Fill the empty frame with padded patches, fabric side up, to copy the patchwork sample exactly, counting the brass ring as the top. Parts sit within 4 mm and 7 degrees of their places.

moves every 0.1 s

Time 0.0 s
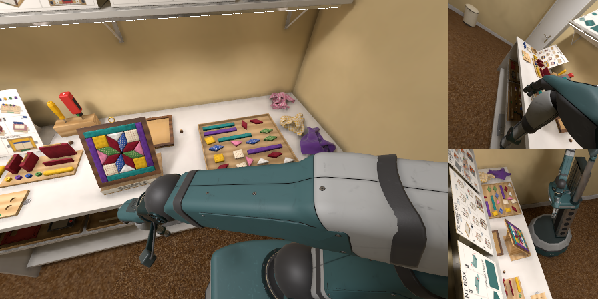C549 R447618288500600499405500532096t515488623i521606624m504606625e552530258 E497549

hold
R500498500
R500493500e500493500
R500486500e499484500
R500480500e500479500
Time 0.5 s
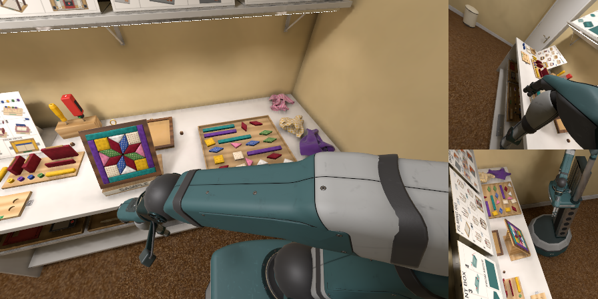C549 R447618288500600499405500532096t515488623i521606624m504606625e552531258 E497549

R501475500e502479499
R501473500e503480499
R500476500e501480500
R499480500e500480500
R500481500e500480500
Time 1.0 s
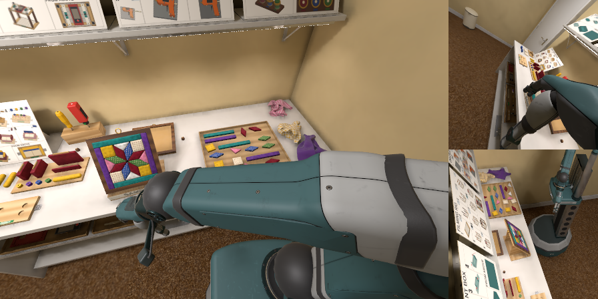C549 R447616288500600499405500532096t515488623i521606624m504606625e553531258 E497549

R500481500e500480500
R500481500e499480500
R500481500e499480500
R500481500e500480500
R500480500e500480500
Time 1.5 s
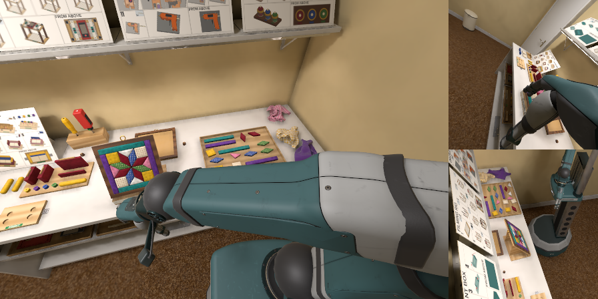C549 R447617288500600499405500532096t515488623i521606624m504606625e553531258 E497549

R500483500e499480500
R500489500e497482501
hold
hold
hold
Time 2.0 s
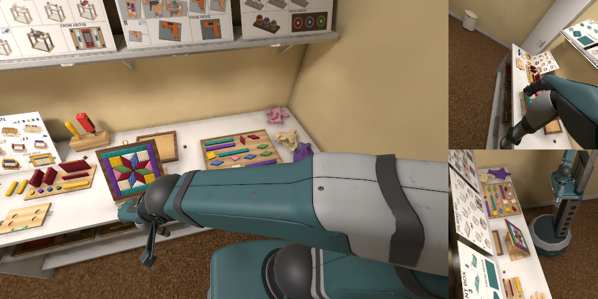C549 R447619288500600499405500532096t515488623i521606624m504606625e552530258 E497549

hold
hold
B501500498
B505500490
B512500475
R501500502 B519499459
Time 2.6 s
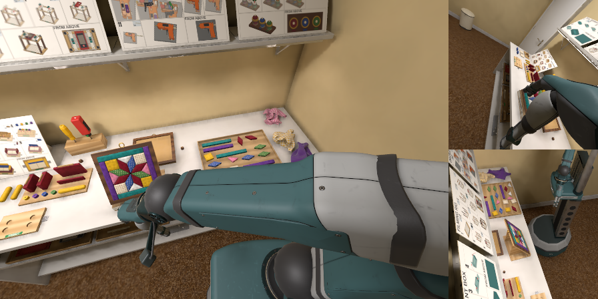C549 R447618289500600500405500532096t515488623i521606624m504606625e552530259 E497549

R501500503 B526499447
B530498438
B533498432
B535498429
B534498431
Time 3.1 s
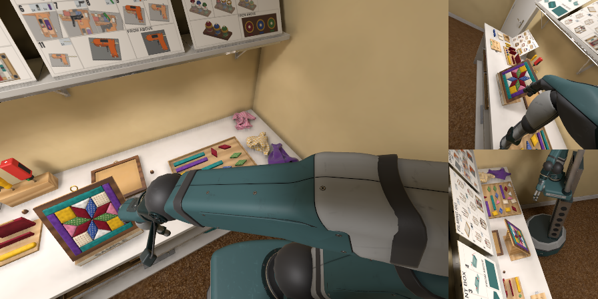C549 R447618289500600500405500532096t515488623i521606624m504606625e552530258 E497549

B531498435
B527498444
B522499456
B515499471
B507500486
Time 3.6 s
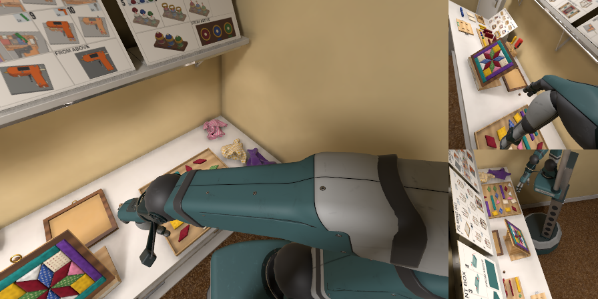C549 R447618288500600499405500532096t515488623i521606624m504606625e552530257 E497549

R500499498
hold
R500500500
hold
hold
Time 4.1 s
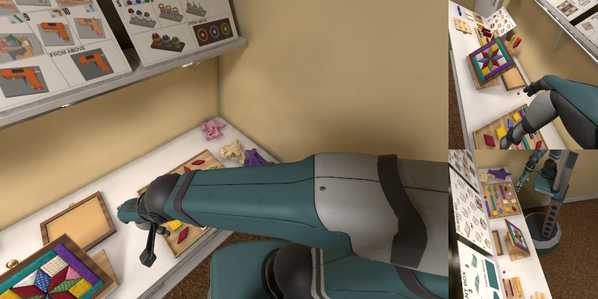C549 R447618288500600499405500532096t515488623i521606624m504606625e552530258 E497549

hold
E511502
E537507
E570513
E602518
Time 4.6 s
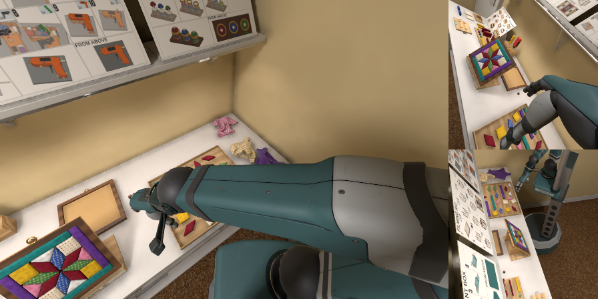C551 R455618295500600499410500544096t515488623i521606624m504606625e555530251 E505551

E622521
E627522
E617521
E592517
E556510
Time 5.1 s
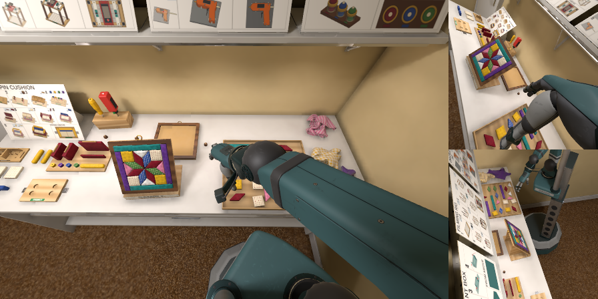C557 R501616310500600500453500588096t515488623i521606624m504606625e556528215 E541557

hold
hold
hold
hold
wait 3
Ri499500500m500493500
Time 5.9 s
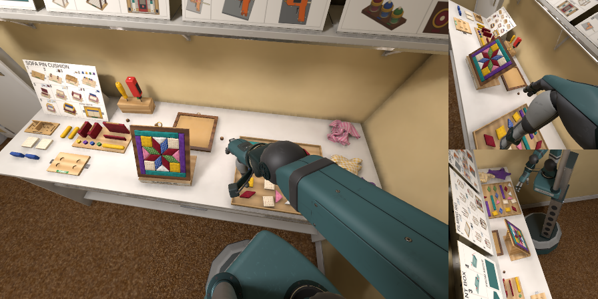C558 R508616309499600500462500592096t515488623i521606624m504606625e554527210 E546558

Ri497500500m500467494
Ri495500500m501445473
Rm502451457
Ri497500500m502474462
hold
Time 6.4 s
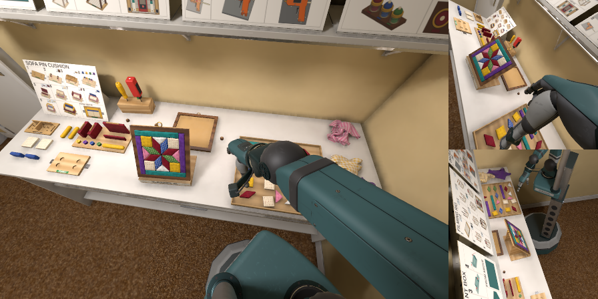C558 R508616309499600500462500592072t515488623i516605624m506544582e554527210 E546558

Rm500497492
Rm500500494
Rt500505501i500491501
R499502502499502501500t500512501i500484501
R498504504498505503500t500514501i500485501
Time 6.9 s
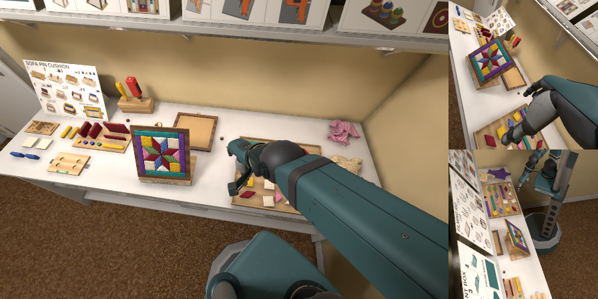C558 R507616310498600499464501593057t515497624i515592625m506544574e554527211 E546558

R497506506497507504500t500513500i500487500
R497507507496509505500t500512500i500487500
R496508509495511506500t500512500i500495500
R496509510495513507500t500505500i500496500
R495511511495514508500t500506500i500493500
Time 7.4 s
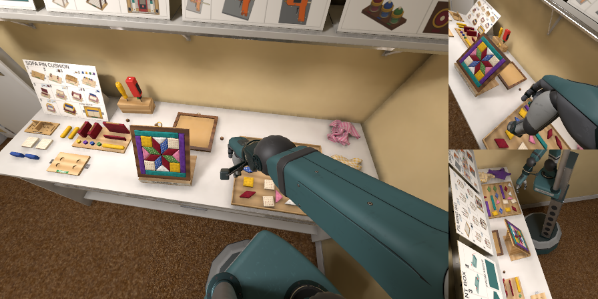C558 R505620313488599492480505598035t515512624i515580625m506544574e551526217 E546558

R495512511495515509500t500502500i500498500
R495512511496515509500t500503500
R495512510497515510500i500502500
R495512510497516510500
R495512510497515510500
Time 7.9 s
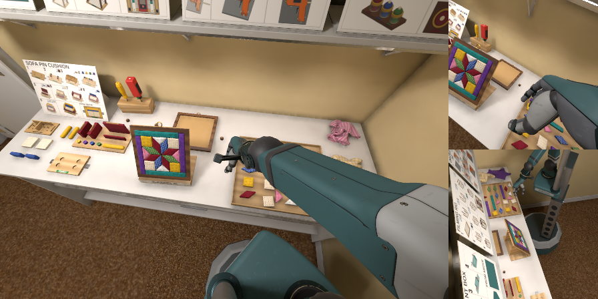C558 R501627320466594491510513599030t515515624i515578625m506544574e547526227 E546558

R495513510498515510500
R494513510499515511500
R494513510499515511500
R494514510499514512500
R493515510500514512500
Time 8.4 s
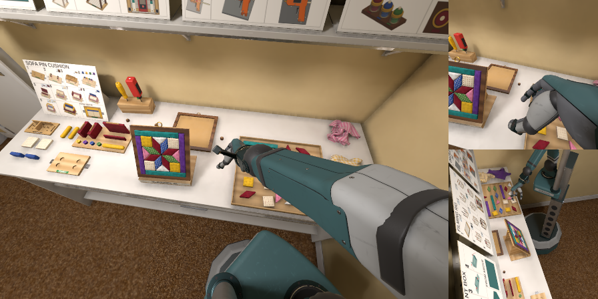C558 R496634326446584501533520592030t515516624i515578625m506544574e544527235 E546558

R493515510500513512500
R492516511501513513500
R491517512502513514500
R491517512502512514500
R491518511502511514500
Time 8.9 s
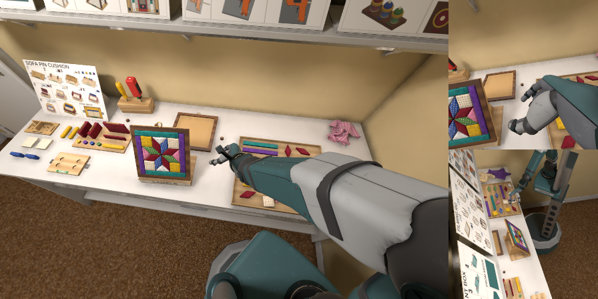C558 R491643333429568518548529583030t515516624i515578625m506544574e538531247 E546558

R489519511503511515500
R488519512503510516500
R488520513503509516500
R487521513503508516500
R486521513504508517500
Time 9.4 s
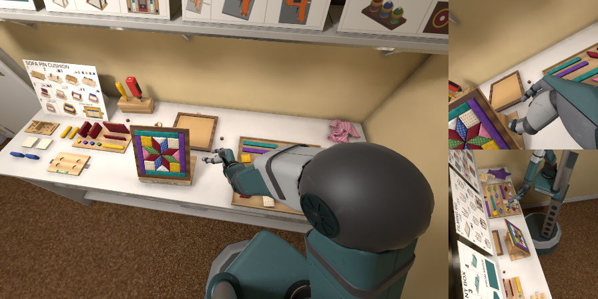C558 R484652340418546533552538576030t515516624i515578625m506544574e529540264 E546558

R485521512504507517500
R484521512504506517500
R483521512504505517500
R483519510503504516500
R485517508502503515500
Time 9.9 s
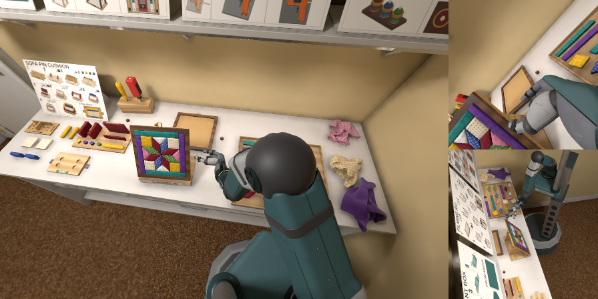C558 R474663347412514545545550574030t515516624i515578625m506544574e518557280 E546558

R486514506502502513500
R487512504501501511500
R489509503501501509500
R492506502501500507500
R495503501500500504500
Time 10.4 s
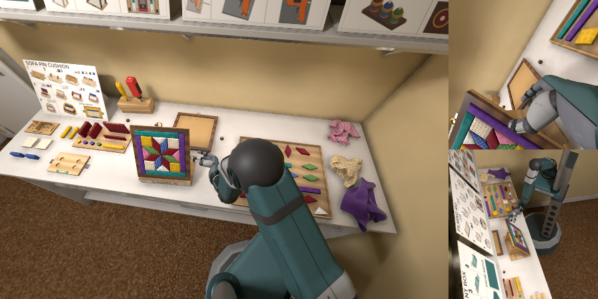C558 R468667349412498547538555574030t515516624i515578625m506544574e512568286 E546558

hold
R500500499
hold
R500500500t500501500i500499500
R495499500500499500500t500505500i500495500m500500499
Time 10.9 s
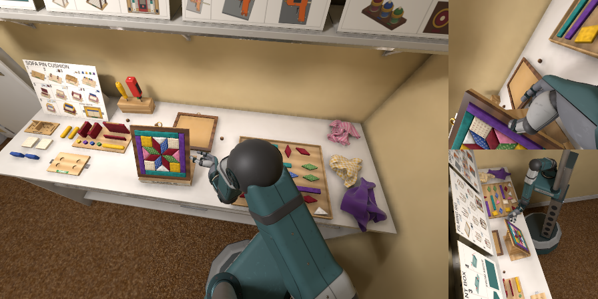C558 R467667349411497546537556574030t515516624i515577625m506544574e511569286 E546558

R491498500500498500500t500504500i500497500m500499500
R488497500500498500500t500506499i500494499
R487497500500498500500t500503500i500497500m500500501
R489498500501498500500t500505499i500495499m500501500
R492498500t500501500i500500501
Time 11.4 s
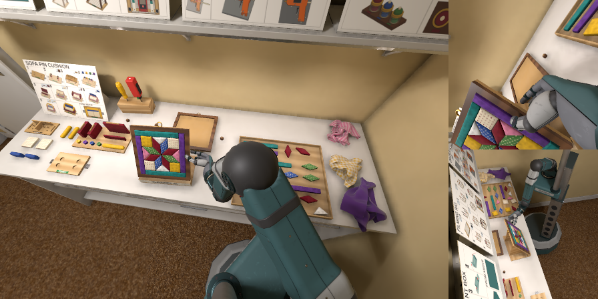C558 R461666349410496543534556576019t515523624i516570625m506544574e509569285 E546558

R496499499500499500500t500505499i500495499m500500499
Rt500499500i500501500m500500501
Rt500498501m500500501
R500500500t500502501i500498501
hold
Rt500505500i500496500
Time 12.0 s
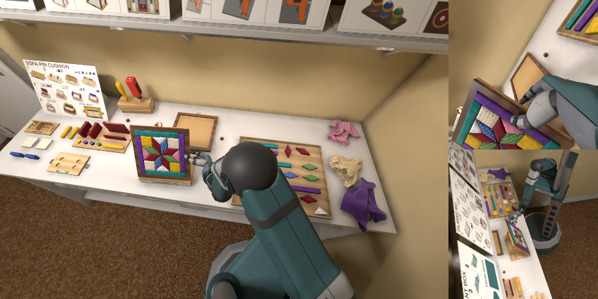C558 R460666349410497543534556576016t516525624i516569626m506544574e509569284 E546558

Rt500505500i500494500
Rt500505500i500494500
Ri500495500
Rt499504500i500494500
Rt499504500i500494500
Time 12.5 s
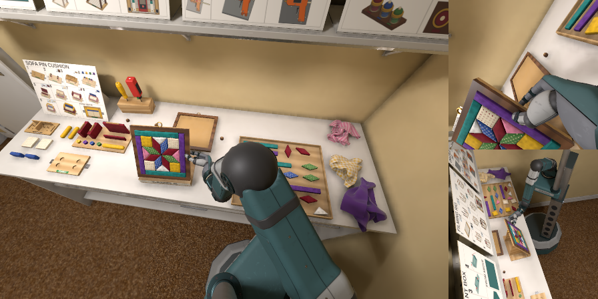C558 R460666349410497543534556576006t516531625i516562626m506544574e509569284 E546558

Rt500505500i500499500
Rt500507498i501491497m500500499
Rt501514495i503483494m500500497
Rt502520492i504477490
Rm500500497
Rt501521492i504477491m500500497
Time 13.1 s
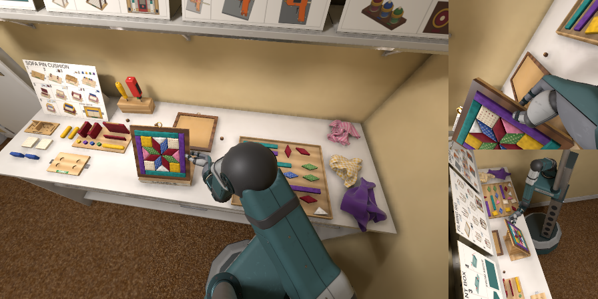C558 R460666349410496543534556576004t516533624i516559626m506544571e509569284 E546558

Rm500500497
Rm500500497
hold
Rt501521492m500500497
R499499502500500499500
R497499502m500500497
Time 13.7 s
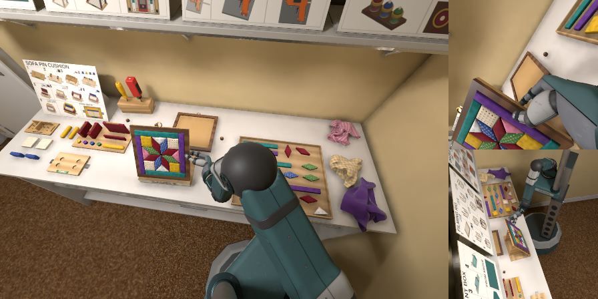C558 R460666348410497543534556576004t516533624i516559626m506544567e508569284 E546558

R496499502500499499500
R495499502m500501497
R496499501500499499500
R496499501
hold
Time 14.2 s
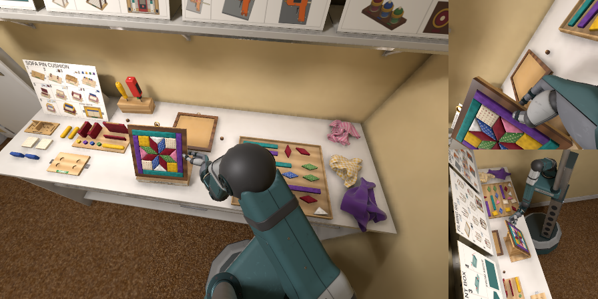C558 R457666349409498541533556576004t516533624i516559626m506545563e508569283 E546558

hold
hold
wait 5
R494498501500499499500
R486498501500498498500
R479499502500497498500
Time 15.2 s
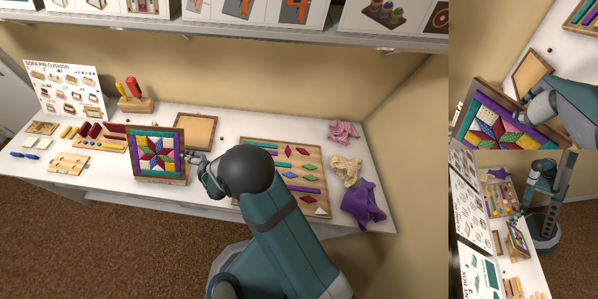C558 R455666349408499540533556576004t516534624i516559626m506545563e507569283 E546558

R476499502500496498500
R475498501500496498500
R473499501499496498500
R474499502499496498500
R475499501500496498500
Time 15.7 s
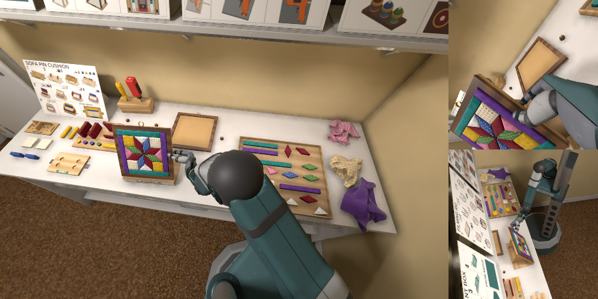C558 R440666350406503533529556578004t516534624i517559626m506545563e502570280 E546558

R479499501500497499500
R484499501500498499500
R492499500
hold
R500499500t502520493
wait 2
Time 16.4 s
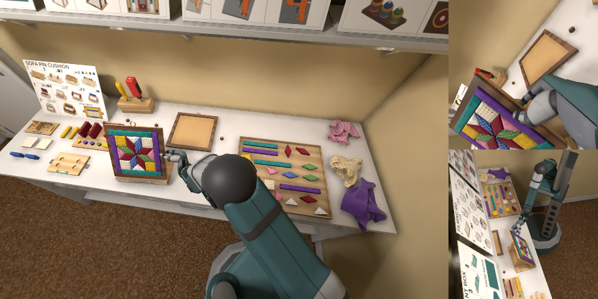C558 R432666350405504529527556579003t516534624i517559626m506545563e500572280 E546558

R500499499501500502500
R499500499502501505500
R498500498502501507500
R498501497503501508500
R496501495503500509500
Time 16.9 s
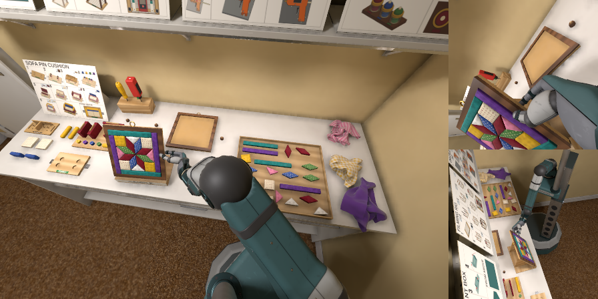C558 R432666350405495530522556580003t516534624i517559626m506545563e499575281 E546558

R494501493502500510500
R493501491502499509500
R493500490502499507500
R493500491501499506500t503521493
R495500493501499505500
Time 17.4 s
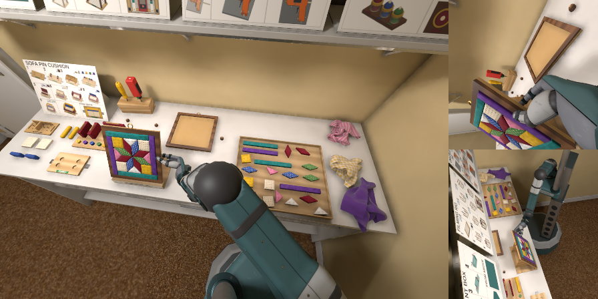C558 R429666346406480529513556582003t516534624i517559626m506545563e495581281 E546558

R497500496
R498499498
hold
hold
R494499496500499499500
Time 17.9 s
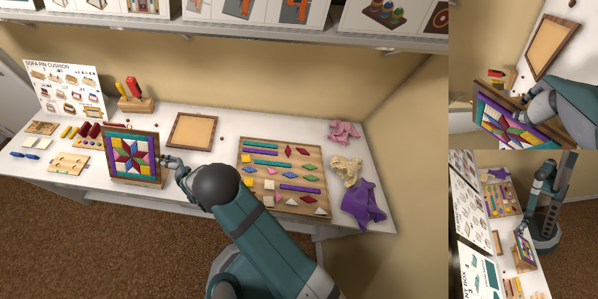C558 R428666345407478529512556582003t516534625i517558626m506545563e494582281 E546558

R490498493500498498500
R489498492500498497500
R491498493500498497500
hold
Rt504522491i503479491
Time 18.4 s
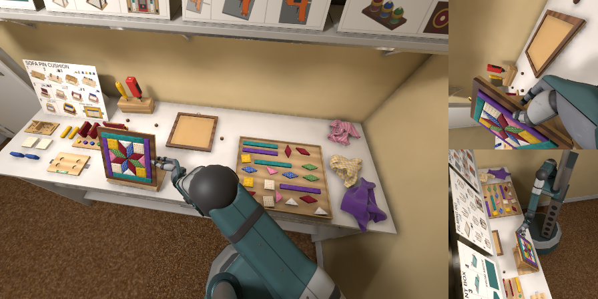C558 R424666342405482526512556582004t515533625i517558626m506545563e493580279 E546558

R498499498
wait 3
R499498498
hold
R499498498
R499498498
hold
hold
Rt502513496i499485495
Rt500502499i499498499
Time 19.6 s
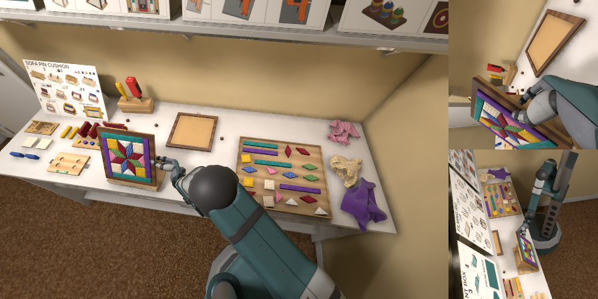C558 R424666342405482526512556582004t517533625i519558626m506545563e493580278 E546558

Rt500498500i501502500
Rt501496500i501503500
Rt501492500i501507499m500499502
R499500499500500500500t499490500i499512499m500499505
Rt498493500i496511499m500500506
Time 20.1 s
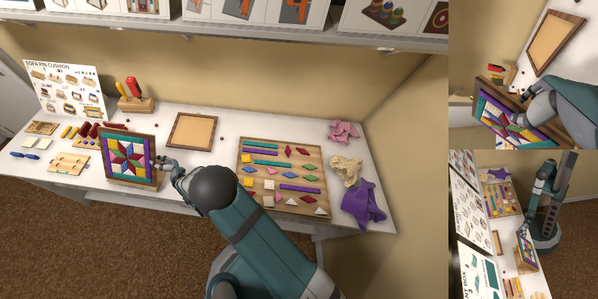C558 R424666342405482525511556582016t517525624i520568626m506544565e493580279 E546558

Ri496505500m500500506
Ri497500500m500500506
Ri499498500m500499505
Rt499500500
hold
